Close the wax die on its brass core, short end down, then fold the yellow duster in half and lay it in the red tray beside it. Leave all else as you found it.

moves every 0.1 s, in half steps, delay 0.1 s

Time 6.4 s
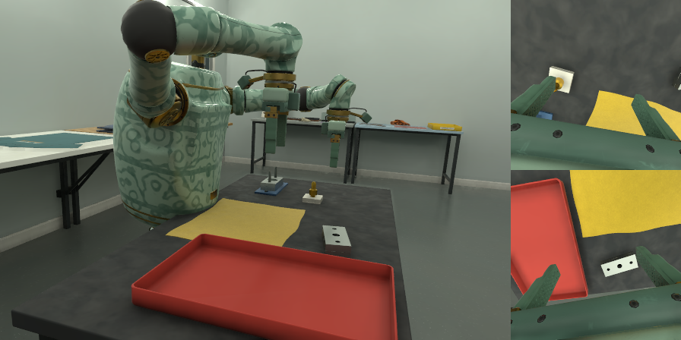C511 R513526455500600501525499597110e457473408 L563545529501600500476500403110e547499599

hold
B497503502
B489509508
R498498504 L498498504 B479518516
B470525524
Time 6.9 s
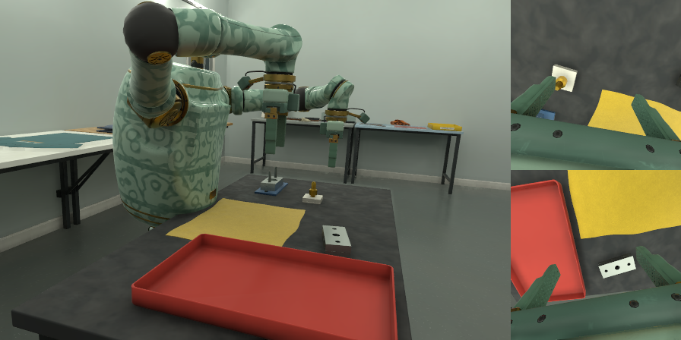C511 R512526461500600501523499597110e457473413 L560546535500600500478500402110e542499606

B464530528
B462532530
B464531528
B468526525
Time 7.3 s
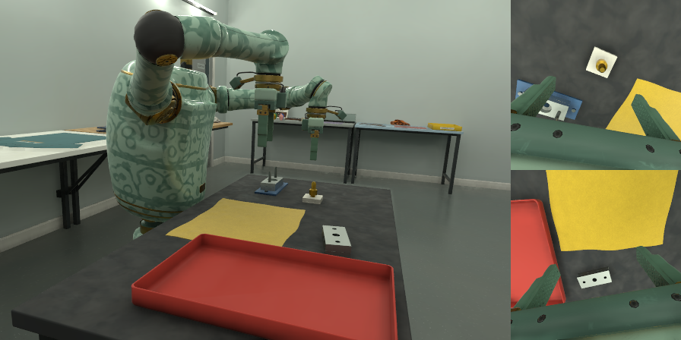C511 R506526484500600500515500599110e456473431 L548545562501600500487500401110e525499630

B476520518
R500500496 B487512510
hold
hold
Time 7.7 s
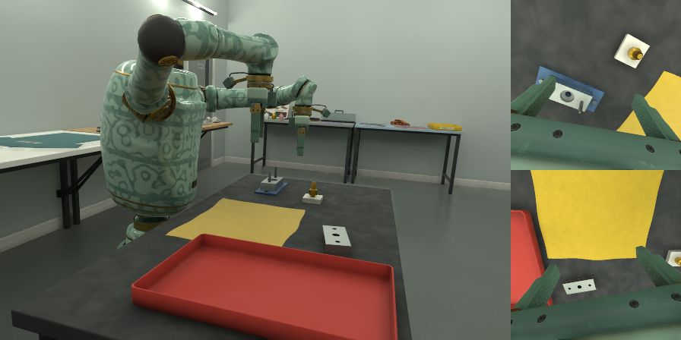C511 R503525494500600500511500599110e455473439 L543545573501600500490500401110e517499640

hold
hold
hold
hold
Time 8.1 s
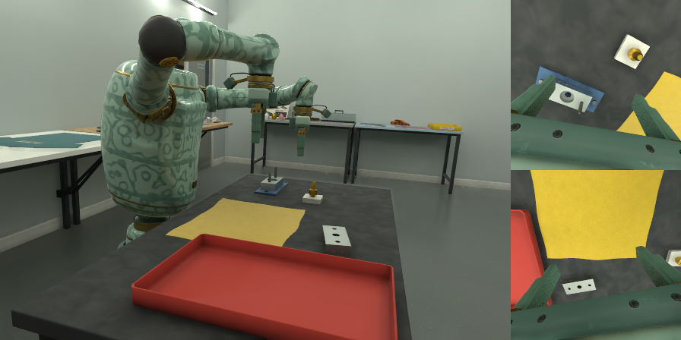C511 R503525493500600500511500599110e455473439 L543545573501600500490500401110e517499640

R503500501 L501500502
R509506514500506500500 L501498520
R520512528500512500500 L502498541
R538522546500520500500 L508500567
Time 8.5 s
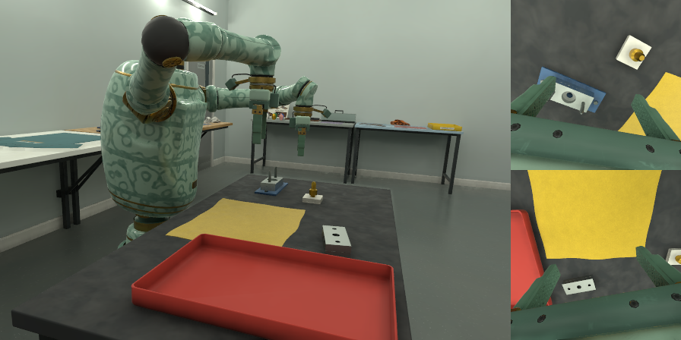C511 R506527496500600501515499599110e458473440 L543545577501600500490500401110e516499644

R551528560499526498500 L511500588
R560534569499530498500 L512500603
R562534574499532498500 L510498608
R563536576499534498500 L510498608e463514575
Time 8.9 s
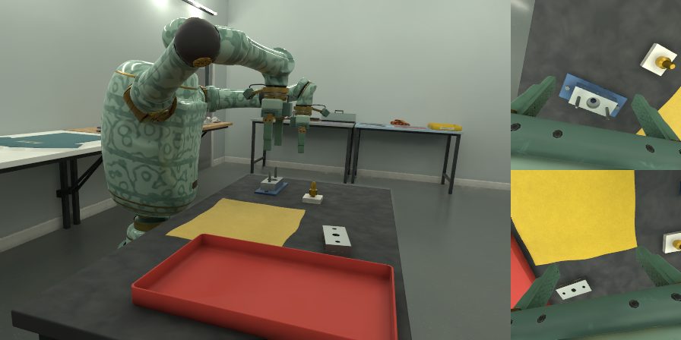C511 R517534509499600500535500594110e474472451 L546545597501600500490500401110e511500660

R565536575501534497492 L512500608
R565538575501534497500 L512500608
R565536575501534497484 L512500608
R565536575501534497500 L511500601
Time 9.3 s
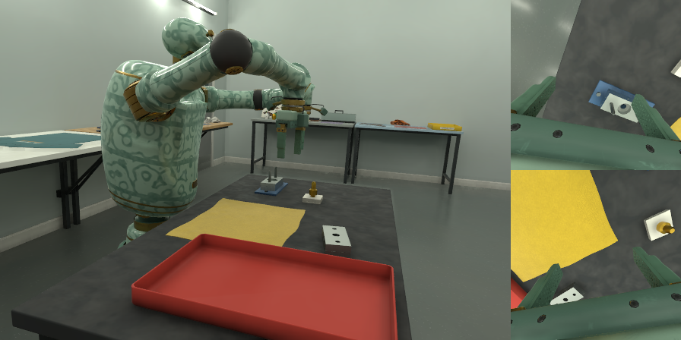C511 R530542525499600500557501582087e489475466 L548545619501600500490500401110e502502674

R565536575501532497486 L511498592
R565538575501532497500 L508498572
R562536574501534497487 L504498549
R560534571501532497500 L500500524
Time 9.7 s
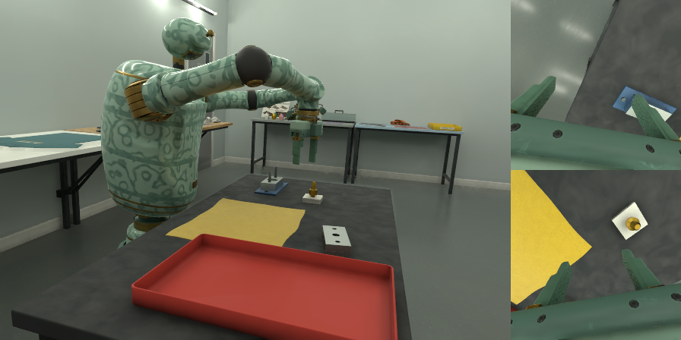C511 R543549541499600500575501567060e500482484 L550545635501600500490500401110e496503681

R555530564500528496495
R543522548498522496500
R528514531499514498500
R514506515501508497500
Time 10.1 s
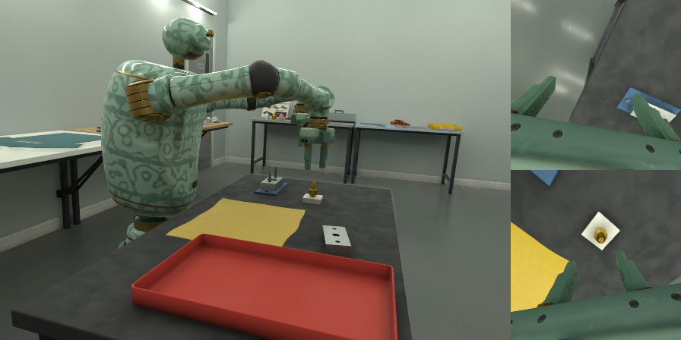C511 R552555552499600500584501554055e504488499 L550545636501600500490500401110e495503682

hold
hold
hold
hold
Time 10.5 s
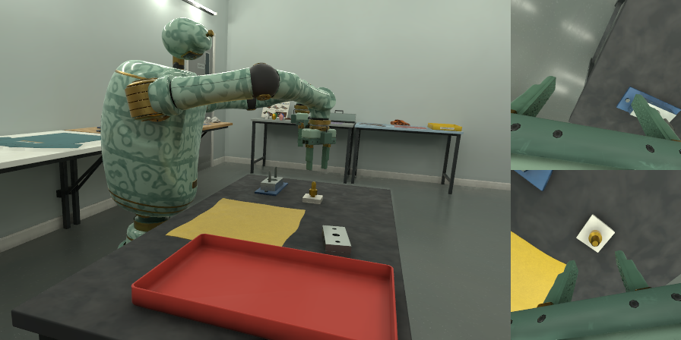C511 R553555553500600500585500553055e504488499 L550545636501600500490500401110e495503682

hold
hold
L498498501
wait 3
R497514504500500500496
R495530507500500500489
R494544510
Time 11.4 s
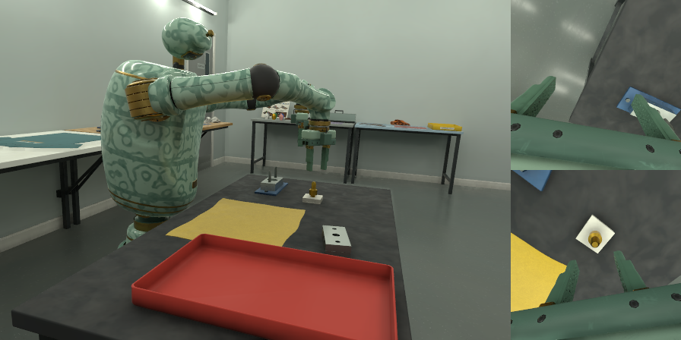C511 R553558553500600500585500553044e504490500 L550545636501600500490500401110e495503682

R493548508500498500493
R494546505 L497498499
R497540504500500500495
R498534501
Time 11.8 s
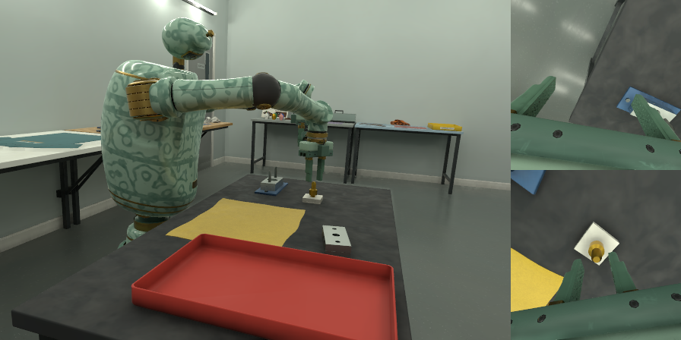C511 R552568555500600500585500553032e505495501 L550545636501600500490500401110e495503682

R498528501
R500516500
R500504500
hold
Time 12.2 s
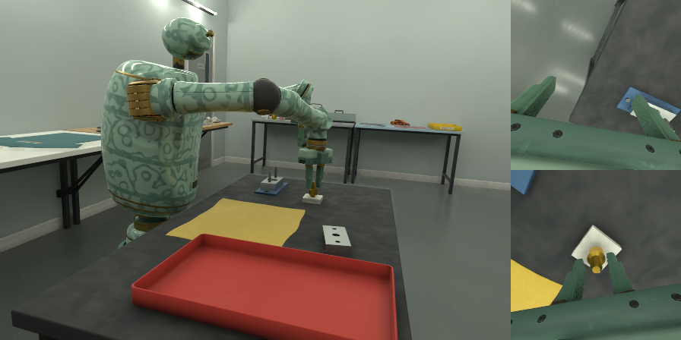C511 R552571555500600500585500553032e506498501 L550545636501600500490500401110e495503682

R497498499500500500468
hold
hold
hold
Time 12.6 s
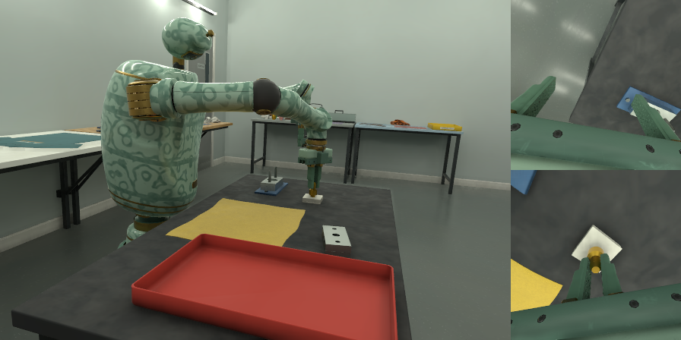C511 R552571555500600500585500553015e505498501 L550545636501600500490500401110e495503682

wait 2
R500482500
R500460500
R500436500
R495424503500502500500
R485426516500508500500
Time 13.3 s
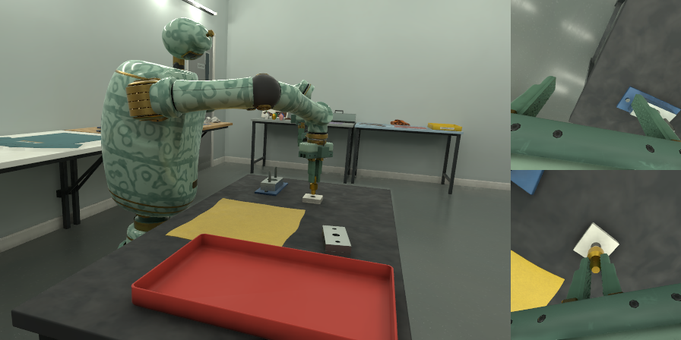C511 R552562555500600500585500553015e505491500 L550545636501600500490500401110e495503682

R474436530500514500500
R466458541500524500500
R460476546500534500500
R453492551500540500500
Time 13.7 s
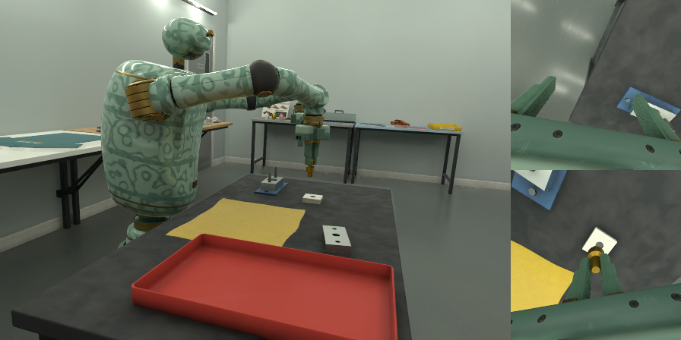C511 R545551562500600500593500538015e504485503 L550545636501600500490500401110e495503682

R452496556501540497500
R450498557501538497500
R450498557502538499500
R450498557502540499500
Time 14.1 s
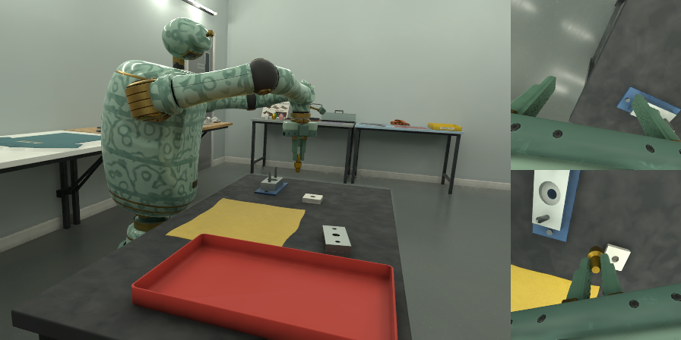C511 R536551572500600500599500514015e504485509 L550545636501600500490500401110e495503682

R448500558502540499500
R450498557500540500500
R452500556500538500500
R457508549502534499500
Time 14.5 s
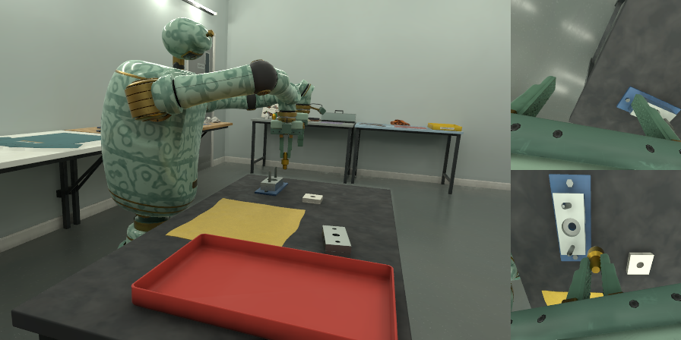C511 R526551584500600500599500485015e503485517 L550545636501600500490500401110e495503682

R464518541502528499500
R478528524502516499500
R491532509500506500500
R497522499
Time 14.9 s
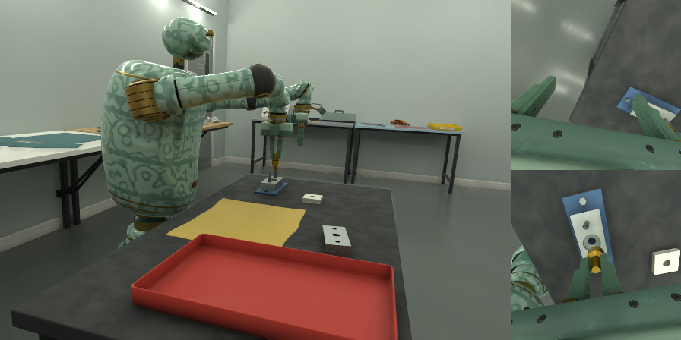C511 R520557591500600500595500469015e503489521 L550545636501600500490500401110e495503682

hold
hold
hold
R494516501
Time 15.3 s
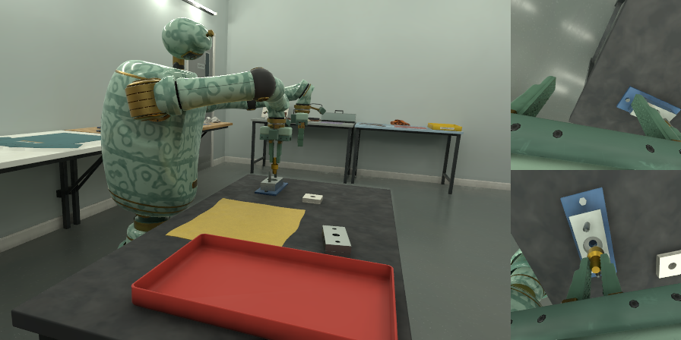C511 R520558591500600500595500469015e503489521 L550545636501600500490500401110e495503682

R489532501
R489540501
R494536501
R496532500
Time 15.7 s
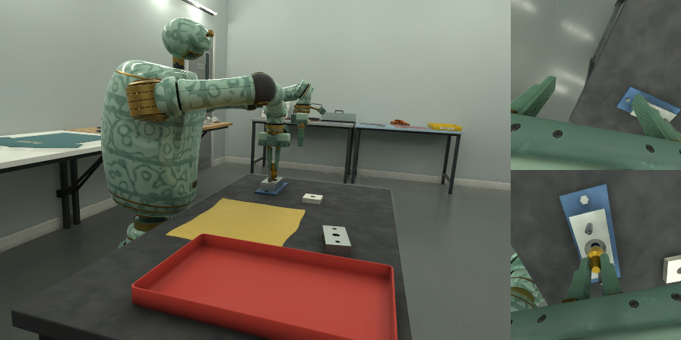C511 R518565591500600500595500469015e504494522 L550545636501600500490500401110e495503682

R496528500
R498522501
R498518501
R497510499
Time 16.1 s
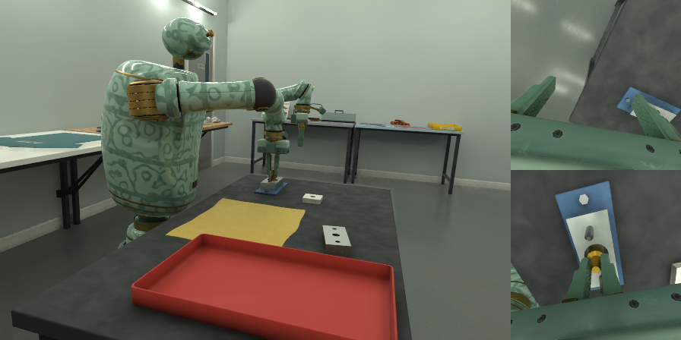C511 R518570592500600500595500469015e504497522 L550545636501600500490500401110e495503682

R497504499
hold
hold
R497506499500500500525
hold
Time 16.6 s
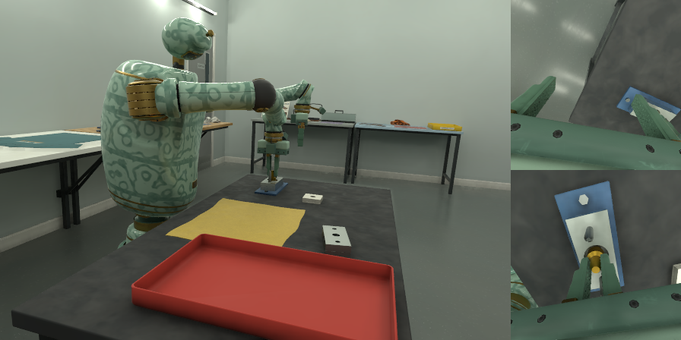C511 R518570592500600500595500469015e504497522 L550545636501600500490500401110e495503682

hold
hold
R500486500
R500468500
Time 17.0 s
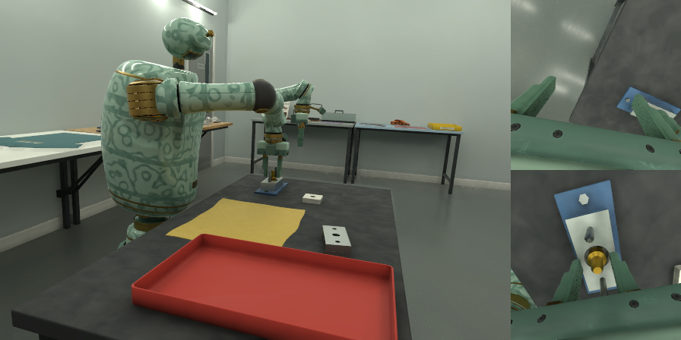C511 R518571592500600500595500469040e504497522 L550545636501600500490500401110e495503682

R502452486500498500503
R507446459
R515456429500498500506
R520476404501496502500
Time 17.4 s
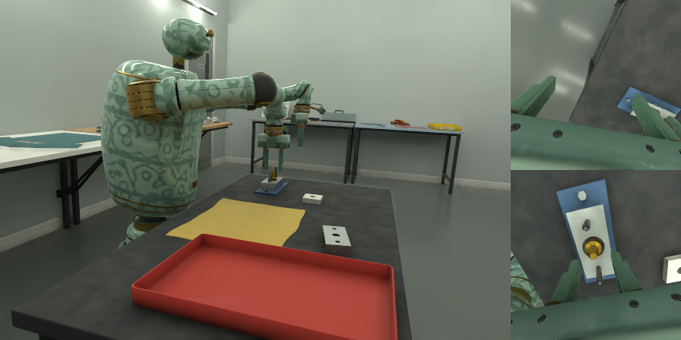C511 R519562586501600500595500470049e504490514 L550545636501600500490500401110e495503682

R523494391499496503505
R524500389498494501500
R524500389498494501505
R524498389
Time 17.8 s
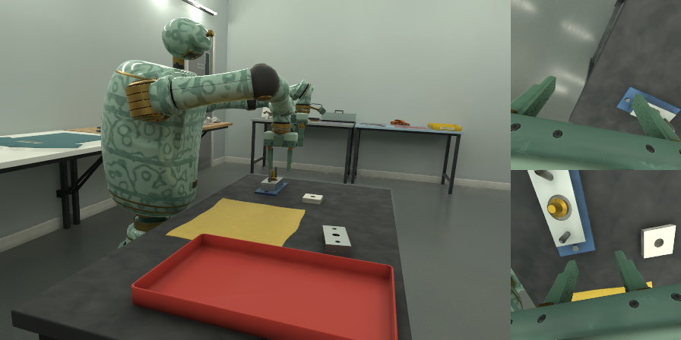C511 R525560564500600500596500473059e503488494 L550545636501600500490500401110e495503682

R523500387498496501505
R524500389498496501500
R522500389498494501505
R522500389
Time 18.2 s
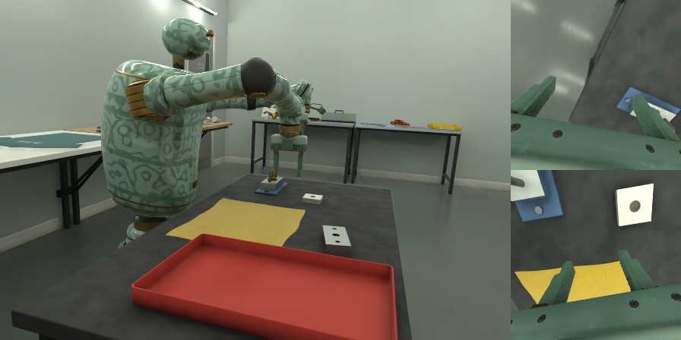C511 R531560539500600500597500477069e498486476 L550545636501600500490500401110e495503682

R522500389499496503506
R525498390501496502500
R525498390500494500505
R523500391
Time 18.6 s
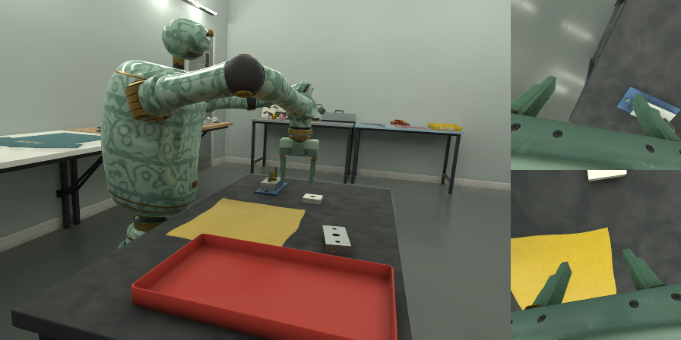C511 R536560519500600501598500480080e490487462 L550545636501600500490500401110e495503682

R522500389498496501505
R522500389498496501500
R525498390498496501505
R525498390498496501500
